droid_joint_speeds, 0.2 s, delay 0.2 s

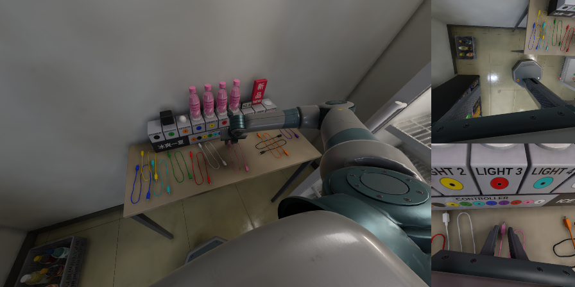R joints 61 58 -87 115 42 -74 85, 586 -358 33, 39 -14 -91, -34 -94 0, 27. L joints -3 122 21 106 -50 100 -154, 406 476 505, -11 -3 -99, 3 -100 3, 128. Torso joints 813. Base. Head -27 50. Camera 124 -34 684, 58 -29 -76, -45 -89 0

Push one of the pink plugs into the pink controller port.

[-0.01, 0.00, 0.00, 0.00, 0.00, 0.00, 0.00, 0.79, 0.00, 0.00, 0.00, 0.00, 0.00, 0.00, 0.00, 0.00, 0.000, 0.000, 0.000, 0.00, 0.00, 0.00]
